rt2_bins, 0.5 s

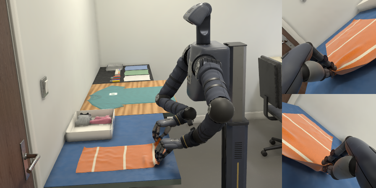R 310 49 41, 50 8 -86, 85 13 50, 0, tips 14 39 125, 23 49 125, 4 48 126, -13 47 121, -28 49 109. L 307 267 39, 51 -6 -86, -85 11 -51, 0, tips 12 -41 126, 24 -49 125, 3 -52 127, -12 -47 121, -28 -48 109. Base. Camera 372 1731 748, 0 -97 -26, -100 1 -6

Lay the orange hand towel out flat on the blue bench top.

0 100 127 119 129 123 128 254 128 128 128 128 128 128 128 128 128 128 128 128 128 128 128 100 128 119 127 124 128 255 128 128 128 128 128 128 128 128 128 128 128 128 128 128 128 128 128 128
